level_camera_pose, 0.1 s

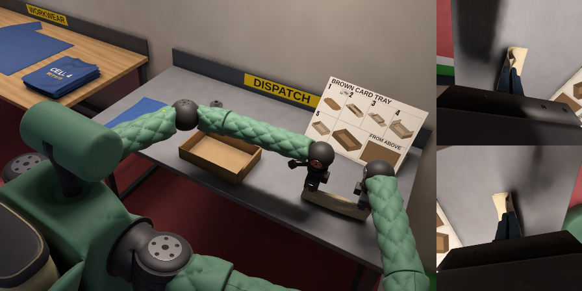R 525 961 796, 10 97 20, -44 22 -87, 3. L 365 961 879, 10 97 20, 44 -23 87, 3. Base. Camera 1054, 1 65 76, 100 -2 0
R631740449510597520456522413003 L591740470510597520544477587003 B500500500

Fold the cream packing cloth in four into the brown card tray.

R630744446512596525456528414002 L590744467513596524543473586003
